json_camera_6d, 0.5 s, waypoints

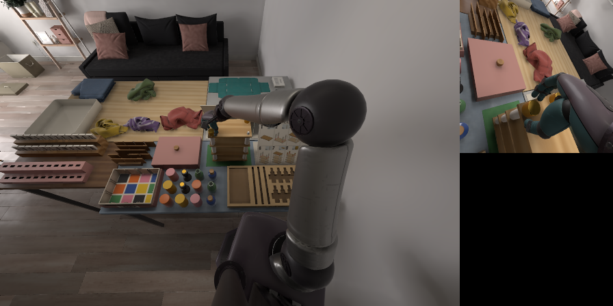R -91 -110 748, 0 54 84, -72 -59 37, 44, tips 15 18 124, 23 76 125, 7 76 125, -10 40 66, -21 39 60. Camera 868, 0 -53 -84
{"arm": {"position": [-0.091, -0.110, 0.748], "rotation": [-0.695, 0.608, -0.385, -0.719, -0.585, 0.374], "gripper": 0.044, "thumb": [0.015, 0.018, 0.124], "index": [0.023, 0.076, 0.125], "middle": [0.007, 0.076, 0.125], "ring": [-0.010, 0.040, 0.066], "little": [-0.021, 0.039, 0.060]}}

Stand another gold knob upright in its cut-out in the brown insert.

{"arm": {"position": [-0.090, -0.109, 0.748], "rotation": [-0.695, 0.607, -0.385, -0.719, -0.586, 0.374], "gripper": 0.032, "thumb": [0.015, 0.024, 0.124], "index": [0.023, 0.071, 0.125], "middle": [0.007, 0.071, 0.125], "ring": [-0.010, 0.040, 0.065], "little": [-0.021, 0.039, 0.060]}}
